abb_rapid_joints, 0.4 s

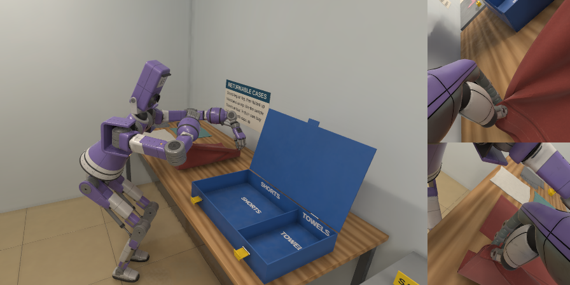R joints 119 23 -69 114 116 -79 -33, 334 55 179, -1 0 -100, -58 81 0, 0, tips 17 43 122, 21 58 125, 4 57 125, -12 52 122. L joints 116 44 -74 52 105 -67 -54, 678 299 87, 8 4 -100, -57 82 -1, 0, tips 18 -43 122, 16 -59 126, 5 -54 124, -13 -51 122. Torso joints 321. Base. Camera 645 -1413 789, -7 93 -37, 99 10 6
T_ROB_R: MoveAbsJ [119.2,23.3,-68.5,113.5,115.6,-79.0,-33.4], vmax, fine, tool0;
T_ROB_R: g_MoveTo 0.0;
T_ROB_R: Set_thumb [16.7,43.1,122.0];
T_ROB_R: Set_index [21.5,58.2,125.4];
T_ROB_R: Set_middle [3.6,57.1,125.0];
T_ROB_R: Set_ring [-12.4,52.3,122.0];
T_ROB_L: MoveAbsJ [115.7,44.2,-73.6,52.1,105.3,-67.2,-54.3], vmax, fine, tool0;
T_ROB_L: g_MoveTo 0.0;
T_ROB_L: Set_thumb [18.0,-43.2,122.1];
T_ROB_L: Set_index [16.2,-59.5,125.9];
T_ROB_L: Set_middle [4.6,-54.3,124.3];
T_ROB_L: Set_ring [-12.7,-50.9,121.9];
Set_torso [320.9];
Set_base [0.0,0.0,0.0];

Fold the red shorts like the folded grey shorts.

T_ROB_R: MoveAbsJ [119.4,23.0,-68.6,113.6,115.5,-78.9,-33.1], vmax, fine, tool0;
T_ROB_R: Set_thumb [18.9,66.4,110.3];
T_ROB_R: Set_index [20.0,40.7,118.0];
T_ROB_R: Set_middle [4.2,48.7,120.8];
T_ROB_R: Set_ring [-12.3,51.9,121.8];
T_ROB_L: MoveAbsJ [115.6,44.5,-73.5,52.3,105.4,-67.2,-54.4], vmax, fine, tool0;
T_ROB_L: g_MoveTo 0.5;
T_ROB_L: Set_thumb [19.1,-66.6,110.4];
T_ROB_L: Set_index [19.4,-37.6,117.0];
T_ROB_L: Set_middle [5.0,-47.9,120.9];
Set_base [-2.1,3.2,0.0];
